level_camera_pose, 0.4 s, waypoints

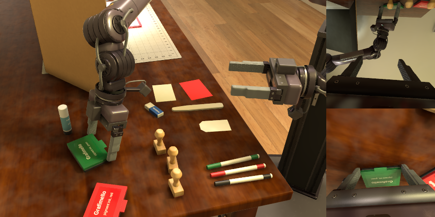R -149 561 603, -23 96 -15, 56 0 -83, 99. L 154 376 604, -99 0 11, -11 0 -99, 86. Camera 583, 0 60 80, 100 0 0
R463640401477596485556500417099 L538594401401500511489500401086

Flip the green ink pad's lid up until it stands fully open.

R464629401478596483562501421090 L535594401
